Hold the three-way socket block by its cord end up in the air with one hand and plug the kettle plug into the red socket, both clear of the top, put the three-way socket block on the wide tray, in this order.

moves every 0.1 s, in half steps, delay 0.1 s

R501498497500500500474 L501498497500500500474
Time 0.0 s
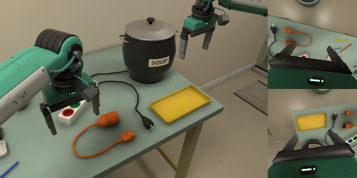C538 R555593421500600500418500443110e646549403 L463605351501600500418501443110e424561266

R508498503498508501500 L498502505499492498500
R518496509496522502500 L493510519497478495500
R528494518495534503500 L490518531495464489500
R533494522494542501500 L488522539494456487500
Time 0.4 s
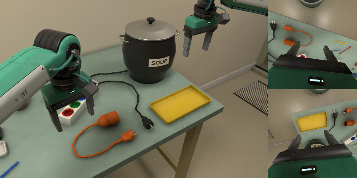C538 R558592423499600498412498452084e648550403 L463607354504600499424502435084e424562268

R538494524492546502500 L484524545493448486500
R538494524492550502500 L481526553494442483500
R541492525492552502500 L480528556494438483500
R541492525492550502500 L479528559494438483500
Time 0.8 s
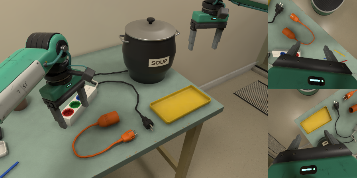C538 R566591429497600493401496485084e653551401 L459613365517599497456505410084e427566274

R541492527493550503500 L480530560494436483500
R540492528493552503500 L480530560496436482500
R540492528492552502500e524494489 L478530561500436482500
R538492524492550502500e520496491 L476530562505436482500e517526521
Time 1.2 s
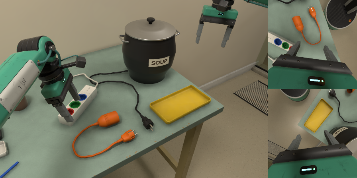C538 R574590435491599489403494523084e660552399 L455619378530595503502503400084e431571282

R537490527492550502500e522500490 L475530565508436483500
R537492527492552502500 L476528567509436482500
R540494528492552502500 L475530565512438483500
R537492527493550503500 L475528565515438484500
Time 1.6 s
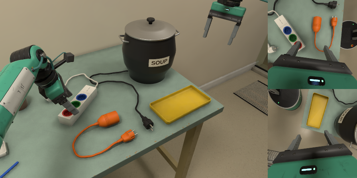C538 R582589441485598487419495558084e665551396 L449626392536590523547503412084e434577285

R535492523493544503500 L474528561514442487500
R532492520494540501500 L476526556512446488500
R526492518494538501500 L477524551513450490500
R523494516496534502500 L479526545511454490500
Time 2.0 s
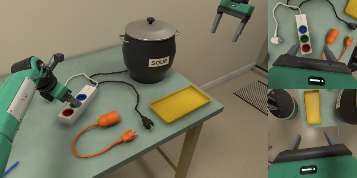C538 R590588447480597488442498581084e670552394 L444632406532584544579502439084e437582287

R520494515496528502500 L480530538509462491500
R519494511496522502500 L485534529508470494500
R512496506497516499500 L489540519507480497500
L494538507504490498500
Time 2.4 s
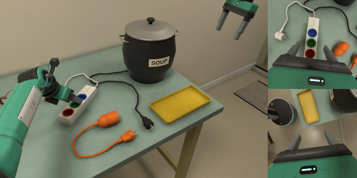C538 R594587451476597489459500591084e672552392 L441640413524580556592500461084e440587290

R499496498 L499528498
hold
hold
hold
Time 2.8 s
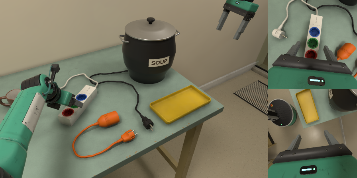C538 R594587451477597489460501592084e672552392 L440645414523579557593499464084e442590290

hold
hold
R499496494 L499496494
R498494492
hold
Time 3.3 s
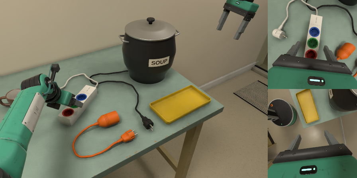C538 R594587451477597489460501592084e673552392 L440645414522579557593500464084e441590290

hold
hold
L504516500501500502500
L508532503
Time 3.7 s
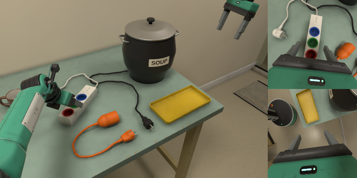C538 R594587450477597489460501592084e673552392 L440645414522579557593500464084e441590290

L508542503
L503538501502502499500
L501534497
L500530496
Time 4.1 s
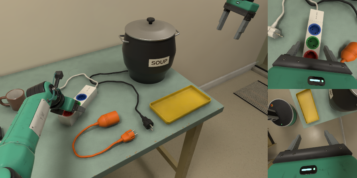C538 R594587450477597489460501592084e673552392 L441654415523579557593500463084e444594292

L500524496
L498518496
L499508498
hold
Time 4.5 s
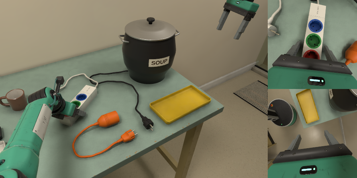C538 R594587450477597489460501592084e673552392 L441659415523579557593500463084e446597292

hold
L500498496500500500460
L500498496500500500460
L501498497500500500460
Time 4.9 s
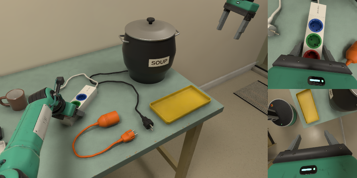C538 R594587450477597489460501592084e673552392 L441659415523579557593500463060e446597293

L501496497501500502460
L501496497501500502490
L500498496500500500490
L500498496500500500490
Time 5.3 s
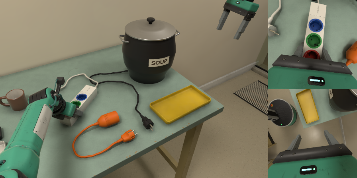C538 R594587450477597489460501592084e673552392 L441659415522579558593501463055e446597292

hold
hold
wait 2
L502478495
L504458494
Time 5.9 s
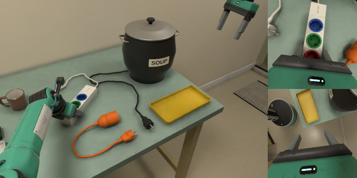C538 R594587450477597489460501592084e673552392 L441659415522579557593501463055e446597292

L505434491500500500500
L507420488
L511404486
L515394484502502499500
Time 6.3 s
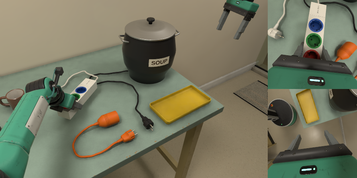C538 R594587450477597489460501592084e673552392 L443645413522579557593501463055e442591289

L521390479500504500500
L524390475500506500500
L527390474502506499500
L530390470502506499500
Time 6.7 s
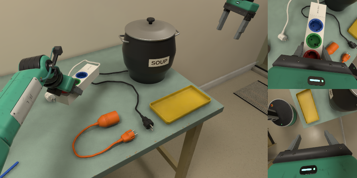C538 R594587450477597489460501592084e673552392 L447623409523580556592501460055e435582285

L534390469502508499500
L534390469501510497500
L534392469501510497500
L536392468502510499500
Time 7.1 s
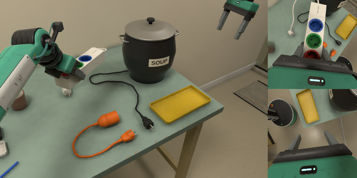C538 R594587450477597489460501592084e673552392 L454601403527580554589501455055e431572281

L540394468502510499500
L546398467502512499500e496456497
L553408468502514499500e500458504
L560422472502514499500e501468506
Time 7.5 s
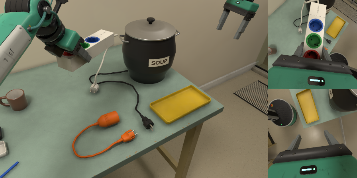C538 R594587450477597489460501592084e673552392 L463579397530580552585501448055e429562279

L567444477502516499500e507482514
L571460482504516498500e509490518
Re495498503 L567474484503516496500e509494518
L559482485501514497500
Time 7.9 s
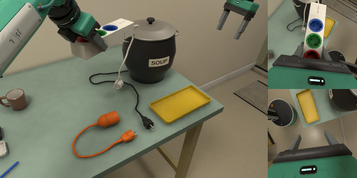C538 R594587450477597489460501592084e673551392 L477569393536580548579501439055e430557281

L549486488502512499500
L540488490502510499500
L525492492
hold
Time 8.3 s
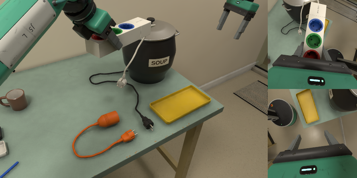C538 R594587450477597489460501592084e673551392 L487567391540580545574501432055e432555284

L500496496504500498500
hold
hold
hold
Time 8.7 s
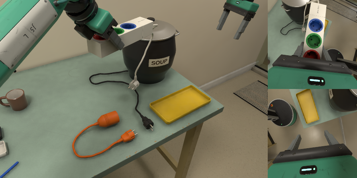C538 R594587450477597489460501592084e673551392 L488567391541579545573501432055e432556284

hold
hold
L498496496
hold
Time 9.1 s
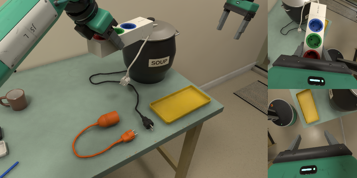C538 R594587450477597489460501592084e673551392 L488567391541579545574501432055e432556284

hold
hold
hold
hold
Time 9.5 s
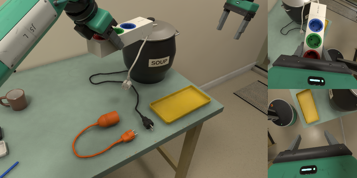C538 R594587450477597489460501592084e673551392 L487567391541579545574501432055e432556284

hold
hold
hold
hold
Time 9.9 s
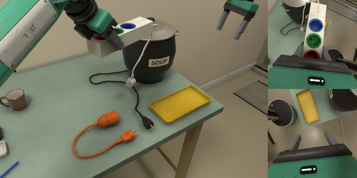C538 R594587450477597489460501592084e673551392 L487567391541579545574501432055e432556284

hold
hold
hold
hold
